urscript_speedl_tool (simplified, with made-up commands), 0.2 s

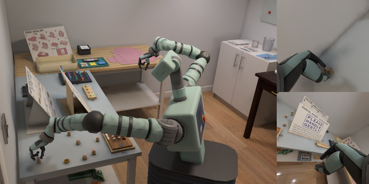R 67 666 1704, 0 100 0, -95 0 30, 10, tips 13 23 104, 13 55 105, 5 36 62. L -451 939 1111, 0 100 0, 90 0 43, 10, tips 13 -23 105, 13 -56 106, 5 -36 62. Base. Camera 970, 2 44 90, 100 -5 0

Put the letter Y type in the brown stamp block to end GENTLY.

right: speedl(in_tool([0.000, 0.000, 0.000, 0.00, 0.00, 0.00]), a=5)
right: rq_move(221)
right: set_thumb([0.000, 0.000, 0.000])
right: set_index([0.000, 0.000, 0.000])
right: set_middle([0.000, 0.000, 0.000])
left: speedl(in_tool([-0.001, 0.002, 0.002, 0.00, 0.00, 0.00]), a=5)
left: rq_move(229)
left: set_thumb([0.000, -0.016, 0.000])
left: set_index([0.000, 0.017, 0.000])
left: set_middle([0.000, 0.000, 0.000])
set_base([0.000, 0.000, 0.00])
